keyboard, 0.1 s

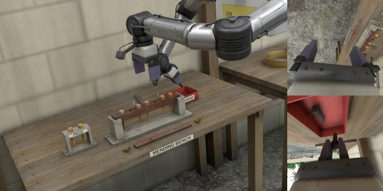R 94 742 1886, 48 82 30, -53 0 85, 20. L -42 425 1187, 0 100 0, -50 0 87, 94. Base. Camera 862, -5 39 92, 99 13 0

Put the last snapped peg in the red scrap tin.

R> f2 x20
